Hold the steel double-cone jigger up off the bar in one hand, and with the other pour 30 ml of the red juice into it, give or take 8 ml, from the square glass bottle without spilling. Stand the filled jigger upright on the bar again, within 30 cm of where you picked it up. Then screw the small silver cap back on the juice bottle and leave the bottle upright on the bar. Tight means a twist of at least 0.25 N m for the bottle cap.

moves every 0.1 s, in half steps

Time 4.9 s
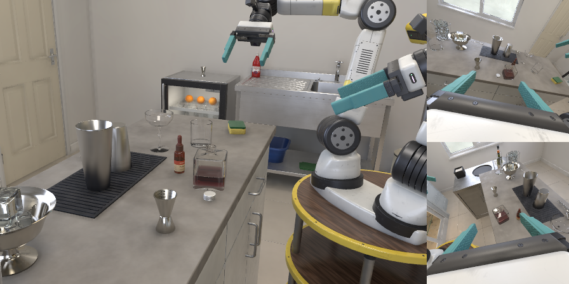C519 R520538546468565430409500542110e626500568 L561542440421550536538494592110e666500486

R502498500 L502498500
R502498502500500502500 L496504499
R501500506499500506500 L486510498
R500502510496498510500 L468520495498502498500
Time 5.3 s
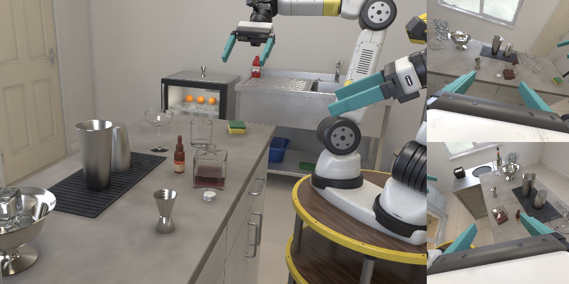C519 R520538547467563430409498542110e626501568 L558544439421550536538494592110e665500485

R495502515496498514500 L449532492497504495500
R489506518494496515500 L433544487497504495500
R487514520491494517500 L421552485497504495500
R481522519490494515500 L415556486495502495500
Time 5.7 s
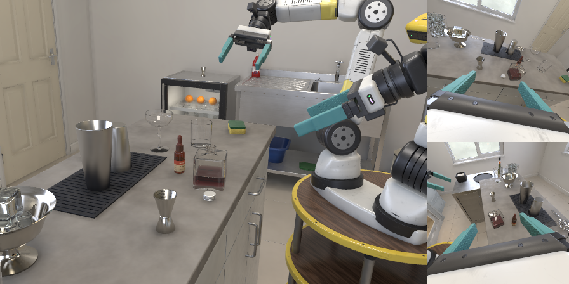C519 R517540551462555425408490539110e626501570 L542554436425554537541494591110e654499475

R475532514488494512500 L415560488495502493470
R469542505488494510500 L416560491495504493500
R466552497489492506500 L416560491495504495500
R464562486489490502500 L416560493493504495500
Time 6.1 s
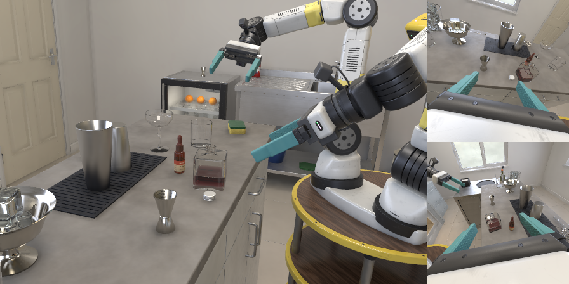C519 R510551551464545419407487534110e615499572 L523568434429560538544496590087e638500463

R463572476490490500500 L418560495493504493500
R467578464492490497500 L422558495495502493500
R471582457495488495500 L428556496495502495500
R478584450495488495500 L431554499493504495500
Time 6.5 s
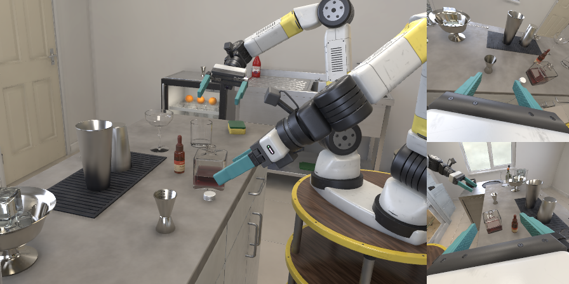C519 R502569542473541413404492526110e596499572 L505582433434565537547497588080e621505453

R483586443497488493500 L435552500493504495500
R490584440499488492500 L441548501494502497500
R496582439501488492500 L445546501494502497500
R503576442503488494500 L451540500494502497500
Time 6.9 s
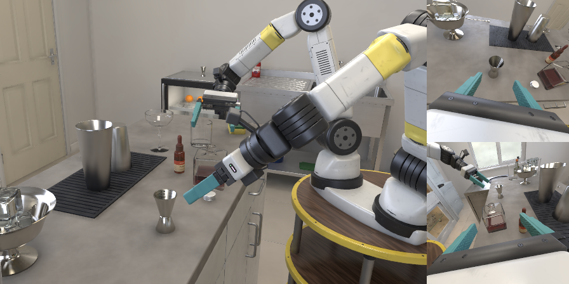C519 R499588529483542411402497517110e578502570 L491593433437569536549499587080e607511448

R506566448503488494500 L459534502496502497500
R506548461503492494500 L471524501498502498500
R506530475502496498500 L484514501
R506514487500498500500 L494506501498500500500
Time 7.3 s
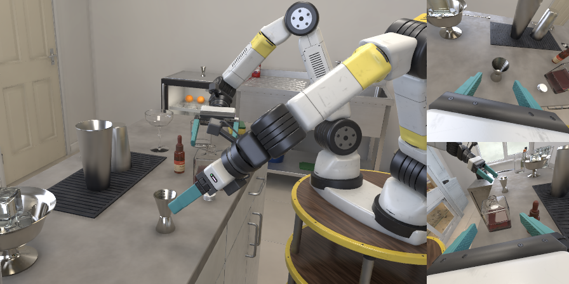C519 R500597521489544411401500512110e568505567 L485598433439570536550500586080e599515447

R505504497500498500500
R502500500
hold
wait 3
R504496501 L504498499
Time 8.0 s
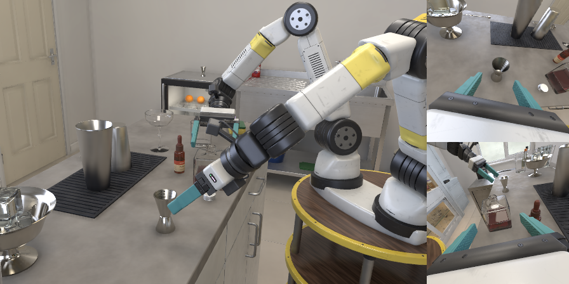C519 R500598521490544411401500511110e567505567 L485598433439571535550500587080e599515447

hold
L504496501
hold
hold
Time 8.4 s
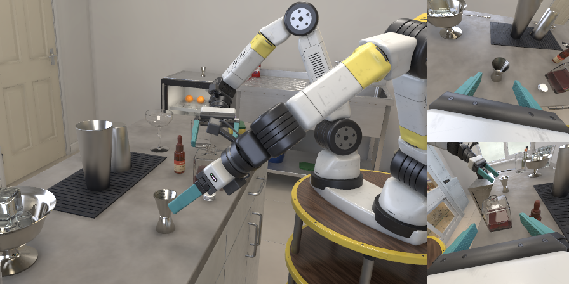C519 R500597521490544411401500511110e568505567 L485597433439571535550500587080e599515447

R501504492 L495508505500500500484
R501508480500502500500 L486520510
R502518462 L471536518
R501524445 L460546524
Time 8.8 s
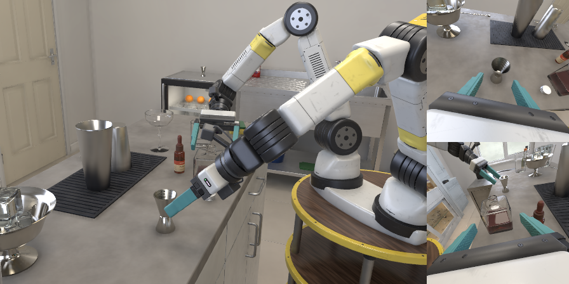C519 R500600516489544411401500512110e567505566 L481602435439571535550500586064e595517446

R496532435 L457550528
R495534430502502500500 L462546524
R496532435 L473534518
R497526443500500500500 L482522513
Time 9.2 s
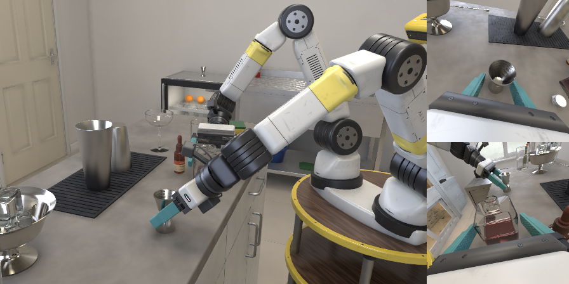C519 R499607501489544411401500512110e561507561 L473613440439571536550500586064e587523445

R497520457 L489512508
R497514471 L495506505
R501506484
R501500492
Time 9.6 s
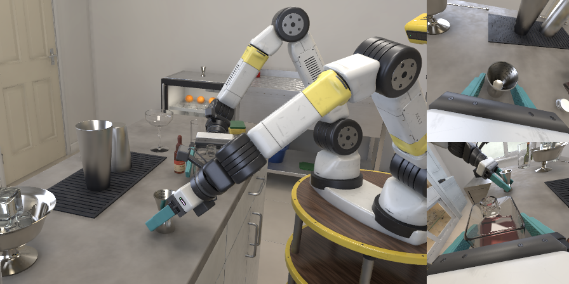C519 R498611494489544411401500512110e557509558 L471615441439571535550500586064e585524445

hold
hold
R502500500500500500460 L502498500500500500460
R502500500500500500460 L502498500500500500460
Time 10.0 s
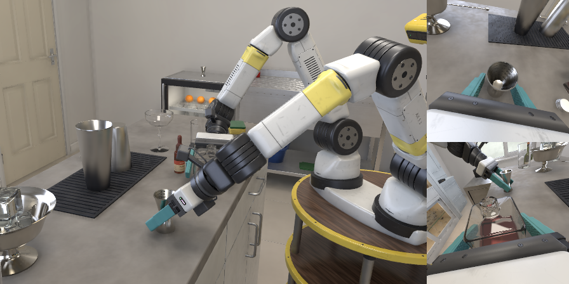C519 R498611493489544411401500512110e557509558 L471614441439571535550500587064e585524445

R502498500500500500460 L504500501500500500460
hold
R504498501500500500460 L502498500
R502498500500502500490 L502498500500500500460
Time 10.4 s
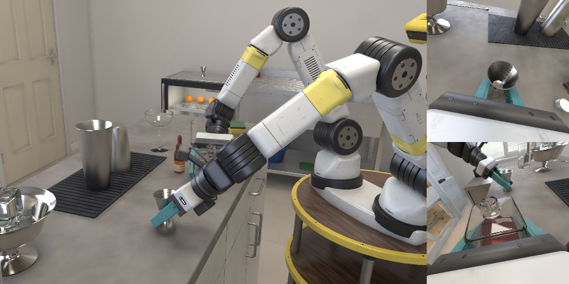C519 R498611493489544411401500512088e557509558 L471614441439571535550500587032e585524445

R502498500500500500490 L502500498500500500490
R504498501500500500490 L502500500500500500490
L502500500500500500490
R502498500
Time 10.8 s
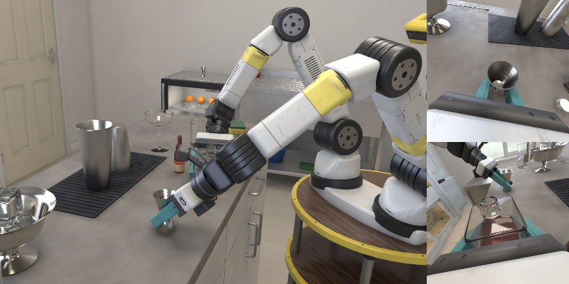C519 R498611493489544411401500512088e557509558 L471614441439571536550500586032e585525445

hold
hold
hold
hold
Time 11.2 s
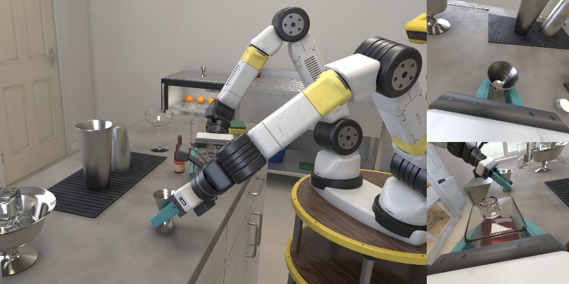C519 R498611493489544411401500512088e557509558 L471614441439571536550500586032e585525445

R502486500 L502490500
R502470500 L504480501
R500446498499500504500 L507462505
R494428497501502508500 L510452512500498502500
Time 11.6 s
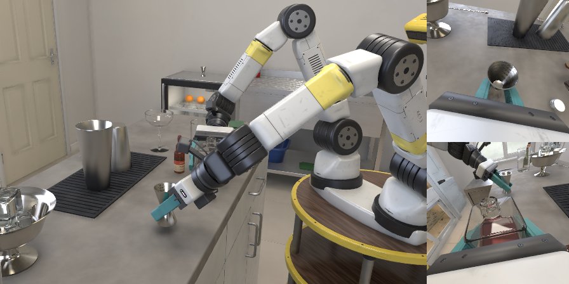C519 R497603493488544411401499513088e562507559 L471609442439571535550500587032e587523447

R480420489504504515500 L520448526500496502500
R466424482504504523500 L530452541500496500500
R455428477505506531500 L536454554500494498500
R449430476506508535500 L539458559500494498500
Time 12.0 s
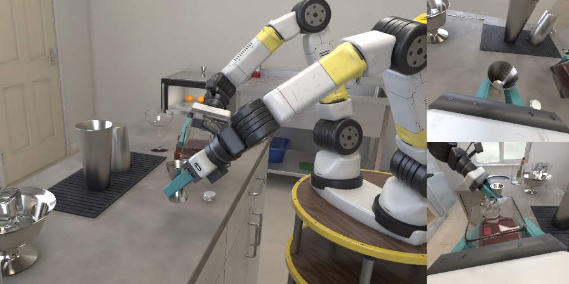C519 R488587489476544414404479516088e573503561 L477599452437571533546500589032e595514453

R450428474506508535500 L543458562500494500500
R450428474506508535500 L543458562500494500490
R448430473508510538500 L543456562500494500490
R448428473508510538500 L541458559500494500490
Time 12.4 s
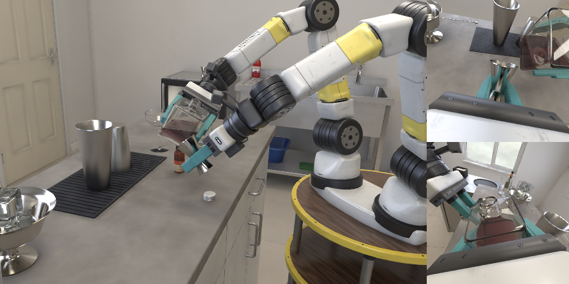C519 R476572483459540418414453520088e578501561 L486590466436571530542500591029e608506462

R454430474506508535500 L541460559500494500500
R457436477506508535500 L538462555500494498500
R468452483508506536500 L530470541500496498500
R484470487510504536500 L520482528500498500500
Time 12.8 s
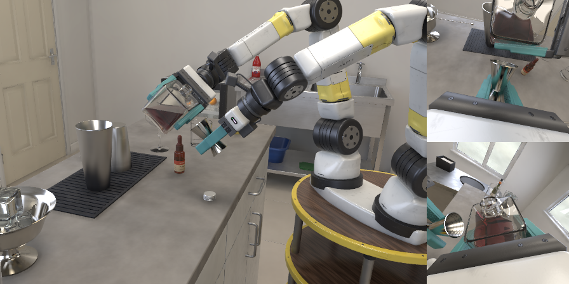C519 R468561478445532423431430520088e579501560 L493583476435571527538500592029e618501468

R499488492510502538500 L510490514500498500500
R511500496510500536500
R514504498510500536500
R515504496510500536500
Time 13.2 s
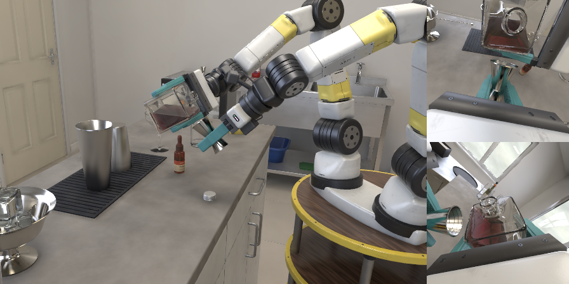C519 R469561477437521426454413514088e581500560 L494582477435571527538500593029e620501469

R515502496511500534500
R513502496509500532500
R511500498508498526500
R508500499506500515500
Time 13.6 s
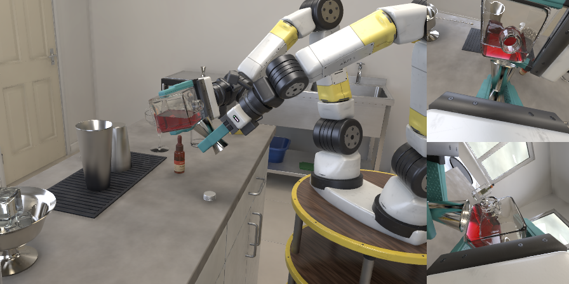C519 R471562476433512427473404509088e580500559 L494582477435571527538499593029e620501469

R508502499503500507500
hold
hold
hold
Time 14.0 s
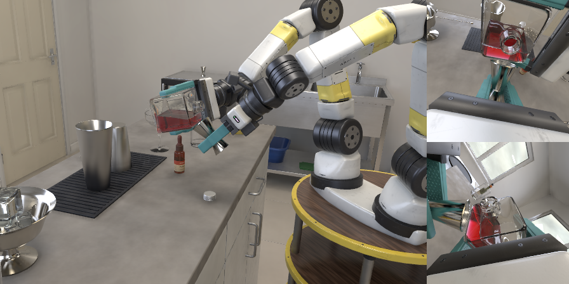C519 R471562476433511427475404509088e580500558 L494583477435571527537499593029e620501469

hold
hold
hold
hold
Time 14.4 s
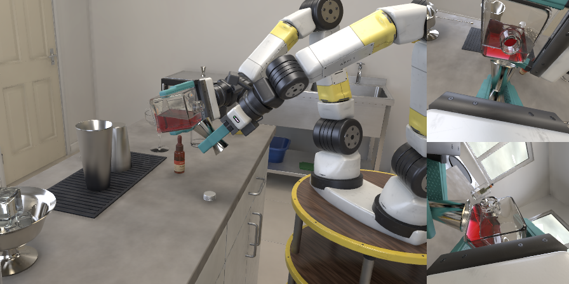C519 R471562476433511427475404509088e580500558 L494583477435571527537499593029e620501469

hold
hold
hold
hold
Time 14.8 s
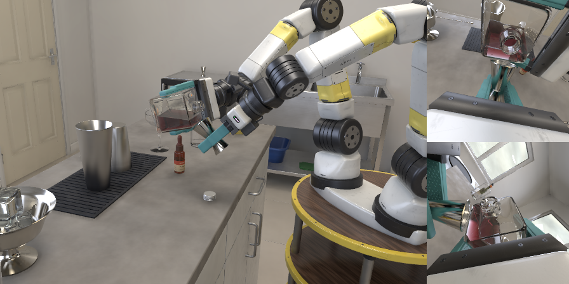C519 R471562476433511427475404509088e580500558 L494583477435571527537499593029e620501469

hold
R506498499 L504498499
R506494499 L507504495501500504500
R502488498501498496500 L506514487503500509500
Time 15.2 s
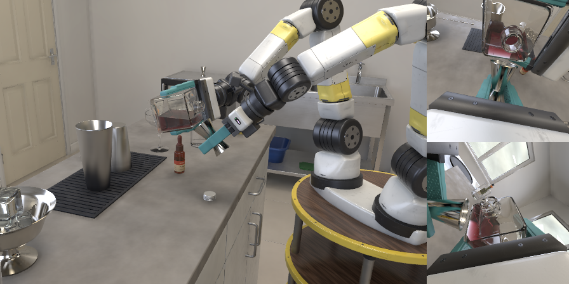C519 R472562476433512426474404508088e580500559 L495584476434570527537500593029e620501468

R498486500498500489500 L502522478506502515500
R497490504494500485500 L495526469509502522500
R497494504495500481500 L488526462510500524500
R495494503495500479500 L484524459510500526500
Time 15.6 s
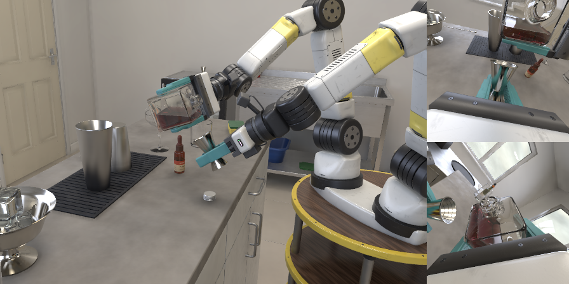C519 R470560477435518426462408511088e581500560 L492590469424557532538499592029e618503462

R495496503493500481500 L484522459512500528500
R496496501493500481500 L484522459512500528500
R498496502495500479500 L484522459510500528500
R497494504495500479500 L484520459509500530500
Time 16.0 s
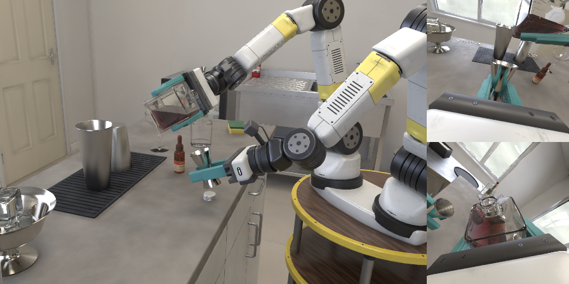C519 R469560477439525425447416515088e581500560 L489595460414537536538500592029e610508452

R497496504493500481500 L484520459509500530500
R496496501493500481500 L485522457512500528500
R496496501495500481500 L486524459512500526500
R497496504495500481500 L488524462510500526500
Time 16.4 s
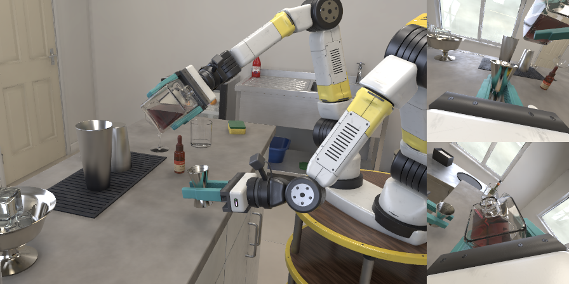C519 R467560477443531424435426518088e580500560 L485601450409515538538500592029e600518440

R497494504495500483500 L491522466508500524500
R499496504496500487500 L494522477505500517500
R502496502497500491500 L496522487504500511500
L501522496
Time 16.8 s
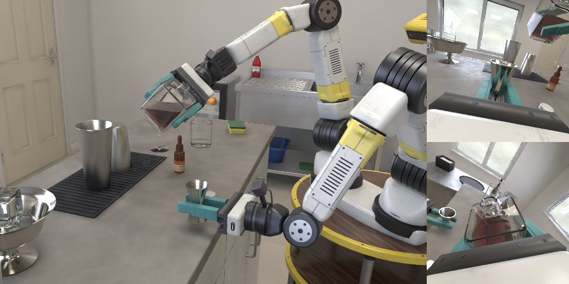C519 R467560477446534423429433520088e579501560 L483606445408503538538500592029e593529431

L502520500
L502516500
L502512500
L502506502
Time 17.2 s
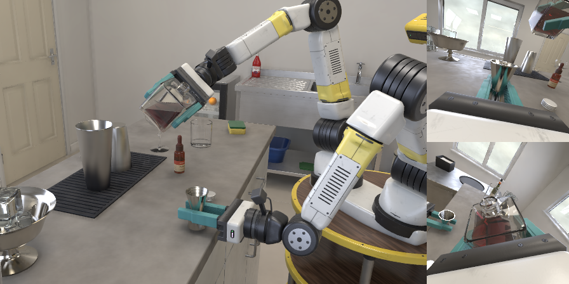C519 R467560477446534423429433520088e579501560 L483610445408503538538500592029e591532430

L502502502500500500531
hold
hold
hold
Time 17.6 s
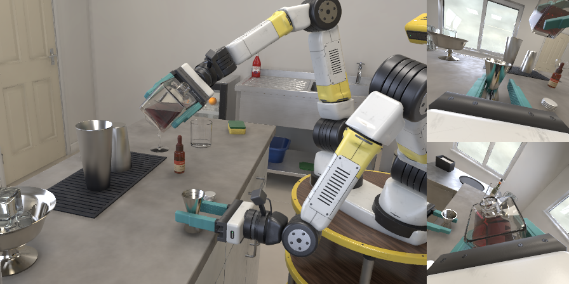C519 R467560477446534423429433520088e579501560 L483610445408503538538500592059e590532429

hold
hold
hold
L504500501497500495500
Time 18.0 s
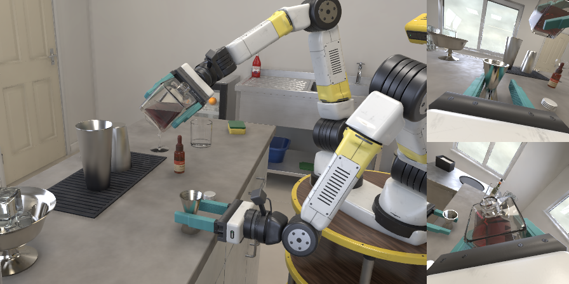C519 R467560477446534423429433520088e579501560 L483610445408504538538500592060e590532429

L504502501494500489500
L506504501491500480500
L506506499488500472500
L509506497487500468500
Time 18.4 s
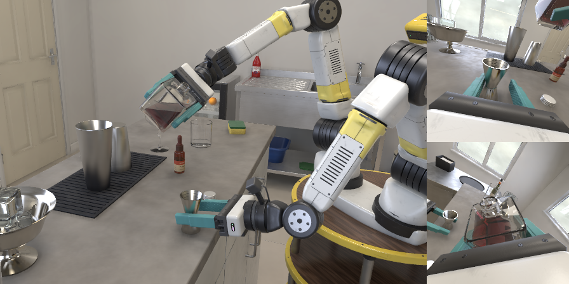C519 R467560477446534423429433520088e579501560 L484611445410522537538501592060e594525434

L511506498485500465500
L511506498485500465500
L511504498485500465500
L511504498485500465500
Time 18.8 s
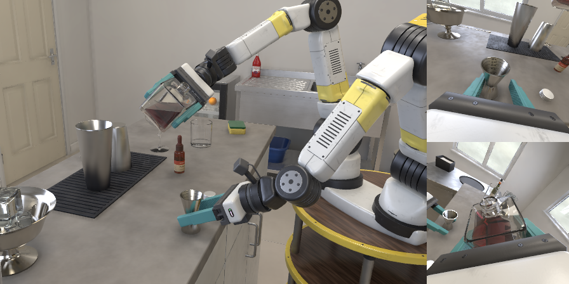C519 R467560477446534423429433520088e579501560 L486613444419549534539500592060e599517443

L511502498487500469500
L509500495490498476500
L507500497493498483500
hold
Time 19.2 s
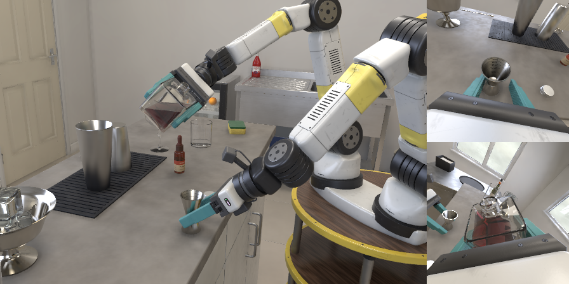C519 R467560477446534423429433520088e579501560 L487613444428563529538501592060e600514449

hold
hold
hold
L498498498
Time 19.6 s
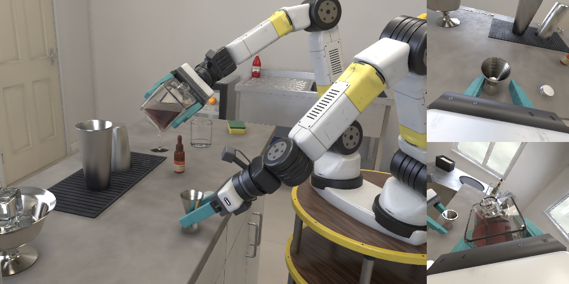C519 R467560477446534423429433520088e579501560 L487613444428563529538501592060e599514449

L495500495500500498500
L493502491
L493502491
L495502495500502500500
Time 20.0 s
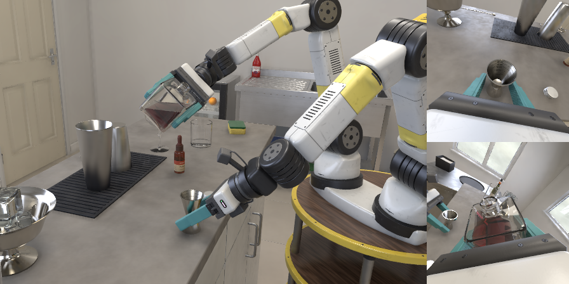C519 R467560477446534423429433520088e579501560 L485614441429564529538500592060e598515449

L498500498
L500498500500500500500
hold
hold
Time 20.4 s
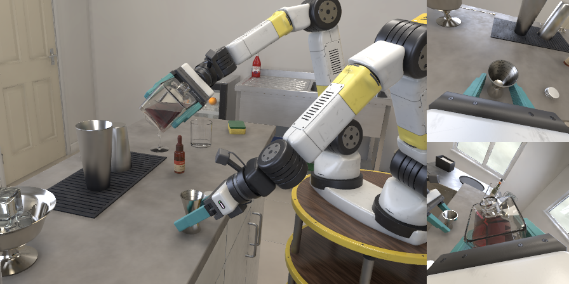C519 R467560477446534423429433520088e579501560 L485614441429564530539500592060e597515449

L504498501500500500460
L504498501500500500460
L502498500500500500460
hold
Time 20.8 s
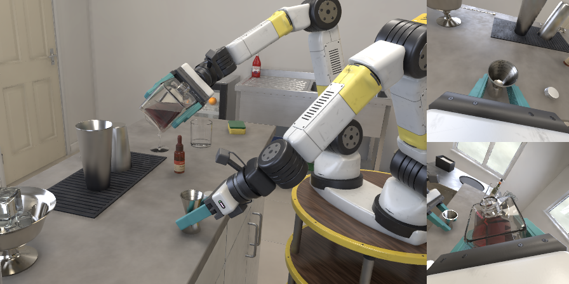C519 R467560477446534423429433520088e579501560 L485614441430564530539500592036e597515449

L502498500500500500460
L502500500500500500490
L502500500500500500490
L502500500500500500490
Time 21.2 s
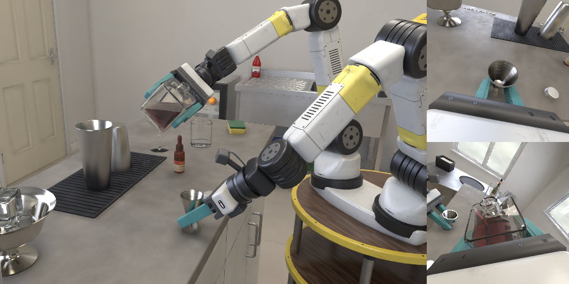C519 R467560477446534423429433520088e579501560 L485614441430564530539500592032e597515449

hold
hold
hold
hold
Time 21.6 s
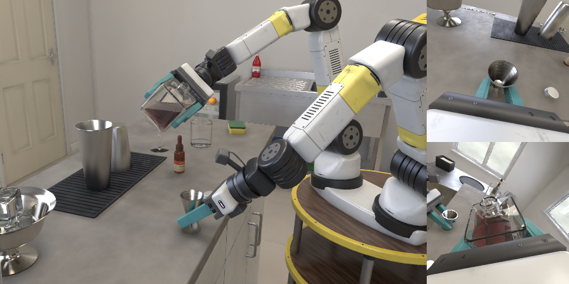C519 R467560477446534423429433520088e579501560 L485614441430564530539500592032e597515449

hold
L504486503
L503472505
L506452515
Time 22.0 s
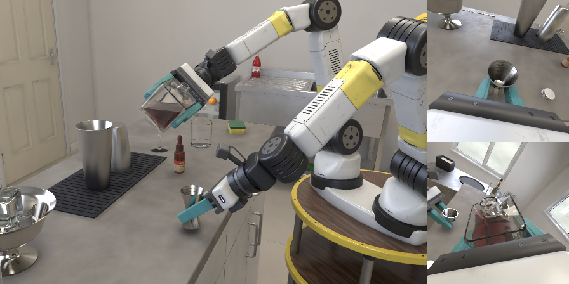C519 R467560477446534423429433520088e579501560 L485610442430565530539500592032e598514450

L509440530
L514436551
L517440568
L522444578
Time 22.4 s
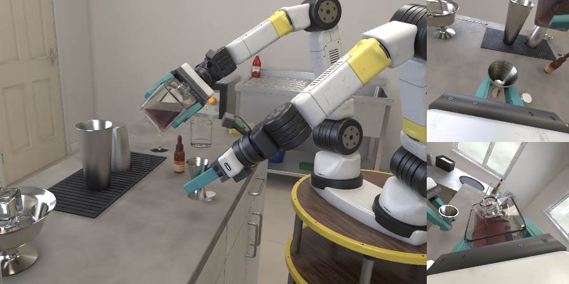C519 R467560477446534423429433520088e579501560 L488597454429564529538500592032e606508457

L521446582
L521446582
R502496500500500502500 L522448578
R504496501501500506500 L520454566
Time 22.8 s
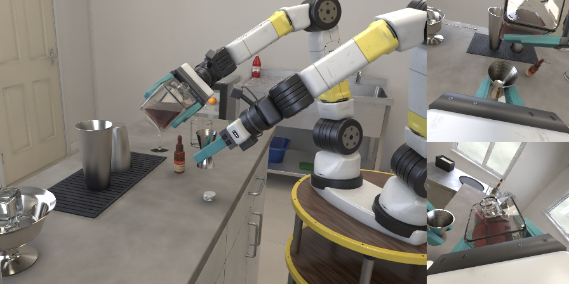C519 R467560477446533423430432520088e579501560 L492585472429564529538500592032e617502465

R506498499504500513500 L514464551
R511500498506500523500 L509480530
R512502498509500530500 L506490513
R512502498509500534500
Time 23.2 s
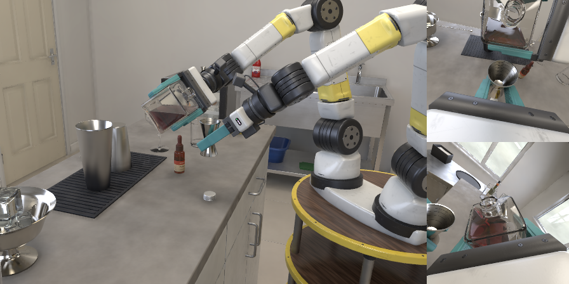C519 R468561477440527424443419516088e580500560 L494581477430565530539500592032e621501468

R514502498510500536500
R512502500510502536500
R512500498511500534500
R512500498509500530500
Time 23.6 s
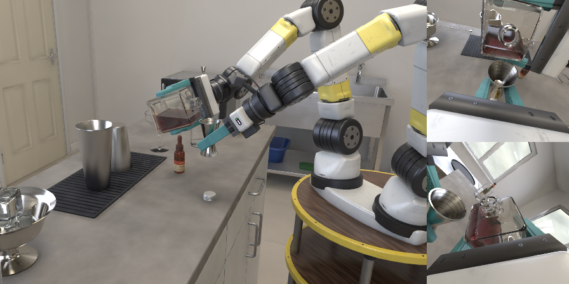C519 R470562477434516426467406510088e580500559 L493582477430564530539500592032e621501468

R511500498506500523500
R506498499502500512500
R504498499501500504500
hold
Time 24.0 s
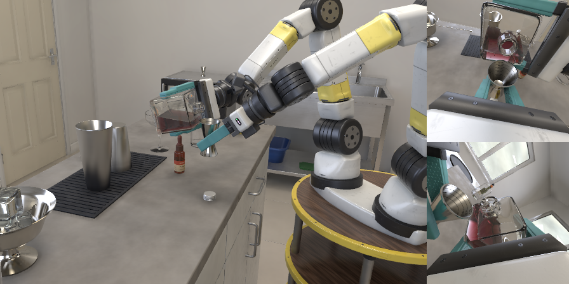C519 R471562476433512427475403508088e579501558 L493582477430565530539500592032e621501468

hold
hold
R506492503502500511500
R508490503505500521500
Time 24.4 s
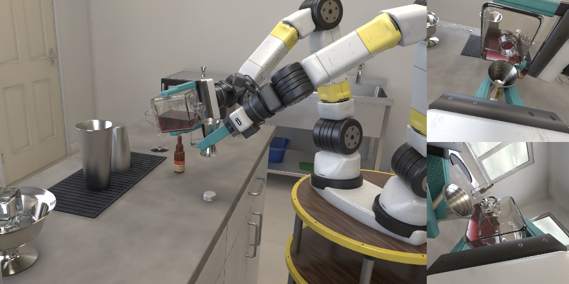C519 R472562476432509427480402506088e579501558 L493582477430565530539500592032e621501468

R508490501506500523500
R506488499508500524500
R506484499508500526500
R509484497506500523500
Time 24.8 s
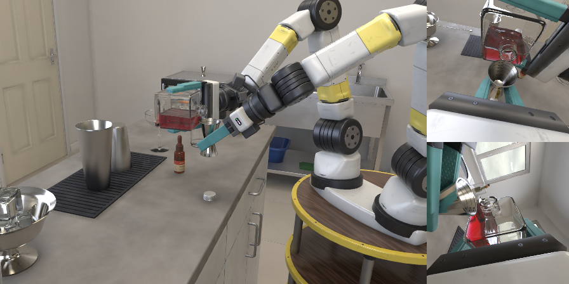C519 R473560476431500427499400501088e578501557 L493582477430565530539500592032e621501468

R506488499505500517500
R504490499504498511500
R504492501501498506500
R504494501501500504500
